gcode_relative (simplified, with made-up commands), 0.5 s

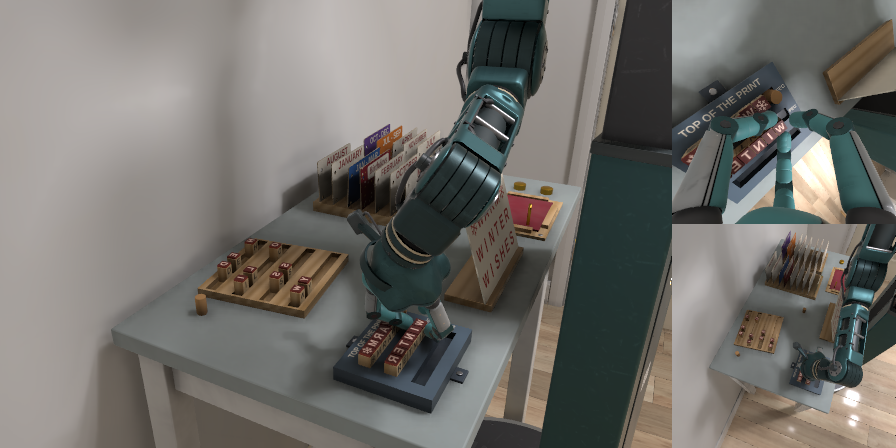R 61 290 43, 6 -49 -87, -79 -55 25, 19, tips 0 -18 151, 14 8 151, -17 10 152. Base. Camera -238 854 472, 55 -72 -43, -80 -60 -1

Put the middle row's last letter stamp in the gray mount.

G91 G1 X-1.7 Y-0.3 Z10.2 A0.0 B0.0 C0.0 S25.2
M100 (thumb) 0.0 -2.4 1.1
M100 (middle) -1.8 1.0 -0.9
